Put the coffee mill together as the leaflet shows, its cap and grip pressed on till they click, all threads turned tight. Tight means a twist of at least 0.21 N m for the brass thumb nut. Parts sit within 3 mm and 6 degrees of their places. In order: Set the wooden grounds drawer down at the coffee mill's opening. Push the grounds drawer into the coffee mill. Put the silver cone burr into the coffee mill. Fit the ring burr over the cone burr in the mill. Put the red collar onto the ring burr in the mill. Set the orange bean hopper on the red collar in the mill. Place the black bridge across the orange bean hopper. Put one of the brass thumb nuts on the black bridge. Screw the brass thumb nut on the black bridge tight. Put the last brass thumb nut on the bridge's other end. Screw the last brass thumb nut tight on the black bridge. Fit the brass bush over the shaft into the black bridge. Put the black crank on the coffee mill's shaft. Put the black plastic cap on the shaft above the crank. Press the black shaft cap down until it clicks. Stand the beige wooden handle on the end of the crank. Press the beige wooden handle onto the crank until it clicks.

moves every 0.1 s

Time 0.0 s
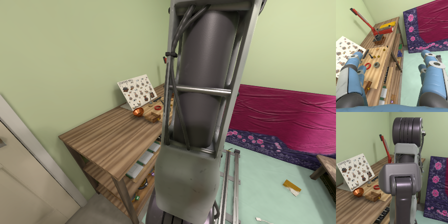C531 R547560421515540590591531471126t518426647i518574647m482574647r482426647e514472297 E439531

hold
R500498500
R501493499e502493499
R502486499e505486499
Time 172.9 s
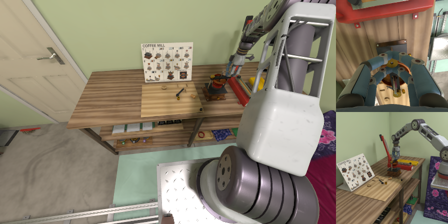C554 R610619420500600499498499400000t520497645i518504645m482503645r482497644e579515341 E494554

R500499501500515500500t499486502i500513502m500514502r500486502
R500499501500503500500t499488502i500512502m500514502r500486503
Rt499496500i500509501m500510501r500493501
Rt500501500i500502500m500502500r500499500
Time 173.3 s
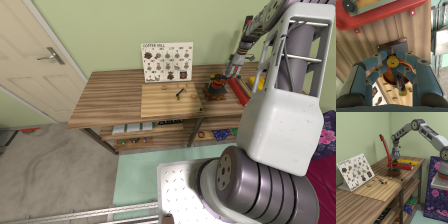C554 R610619420500600500485500401020t518482647i518519647m482519647r482482647e579516341 E494554

R500500499t500502500i500499500m500498500
Ri500497500
R500500500500486500500r500501500
R500500500500463500500
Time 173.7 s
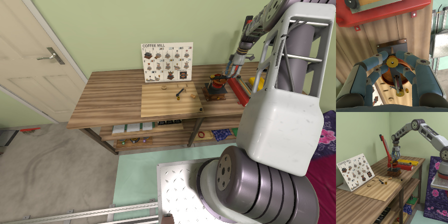C554 R610619420500600500498500400016t518484647i518516647m482516647r482483646e579515341 E494554

R500500500500445501500
R500500500500438501500
R501500500500437501500
R500500500500436501500
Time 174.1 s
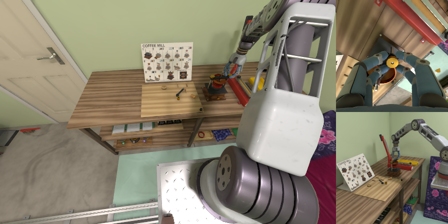C554 R610619420500600499575500434016t518484647i518516647m482516647r482484646e579515341 E494554

R500500500500437501500
R500500500500437501500
R500500500500437501500
R500500500500437501500
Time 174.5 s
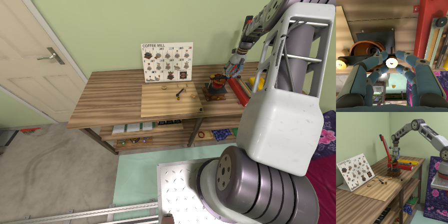C554 R610619420500600499598500518016t518484647i518516647m482516647r482484646e579515341 E494554

R500500500500437501500
R500500500500437501500
R500500500500437501500
R500500500500436501500
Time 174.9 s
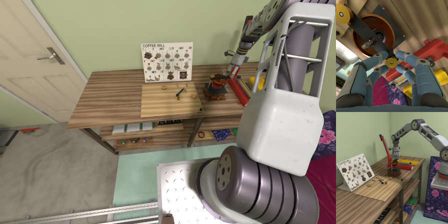C554 R610619420500600499547500588016t518484647i518516647m482516647r482484646e579515341 E494554

R500500500500436501500
R500500500500437501500
R500500500500437501500
R500500500500437501500
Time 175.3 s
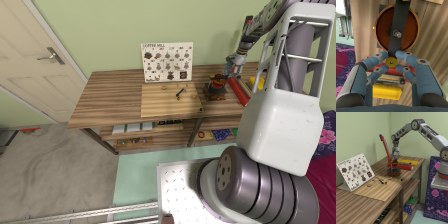C554 R610619420500600500460500592016t518484647i518516647m482516647r482484646e579515341 E494554

R500500500500437501500
R500500500500437501500
R500500500500437501500
R500500500500437501500
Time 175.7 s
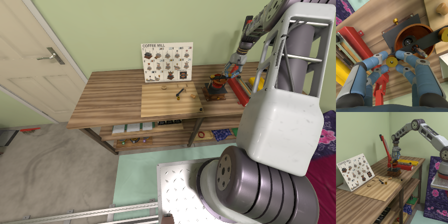C554 R610619420500600500403500526016t518484647i518516647m482516647r482484646e579515341 E494554

R500500500500437501500
R500500500500437501500
R500500500500437501500t500504500i500496500m500496500r500503500
R500500500500437501500t500505500i500495500m500494500r500505500
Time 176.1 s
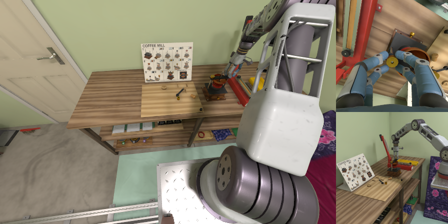C554 R610619420500600499420499441012t518486647i518514647m482514647r482485647e579516341 E494554

R500500500500450500500t500505500i500494500
R500500500501474500500t500505500i500494500m500494500r500505500
R500500500501506500500t500505500i500499500m500494500r500505500
R500500500500536500500t500500499m500494500r500505500
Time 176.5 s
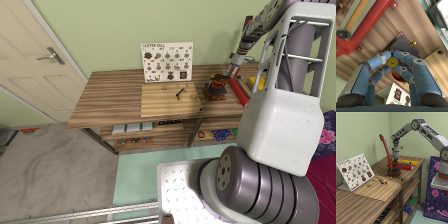C554 R610619420500600500434500425003t518491647i518511647m482509648r482491647e579515340 E494554

R500500500500556499500t500499499r500505500
R500500500500563499500t500505498i500492497m500493497r500504498
R500500500500563499500t500513495i500483492m500484491r500512493
R500500500500563499500t500518492i500476488m500476486r500520488
